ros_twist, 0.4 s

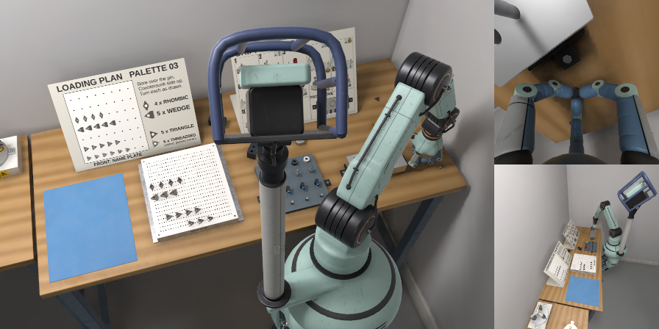R 219 -418 -4, 0 0 -100, 43 -90 0, 12, tips 0 -14 131, 12 7 132, -12 7 132. Base. Camera -523 415 1409, 53 -17 -83, -31 -95 -1

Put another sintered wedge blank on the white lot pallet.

twist: {linear: {x: 0.001, y: -0.001, z: 0.009}, angular: {x: 0.00, y: 0.00, z: 0.00}}
gripper: {position: 0.000}
thumb: {thumb_x: 0.000, thumb_y: 0.000, thumb_z: 0.000}
index: {index_x: 0.000, index_y: 0.000, index_z: 0.000}
middle: {middle_x: 0.000, middle_y: 0.000, middle_z: 0.000}
cmd_vel: {linear: {x: 0.000, y: 0.000}, angular: {z: 0.000}}
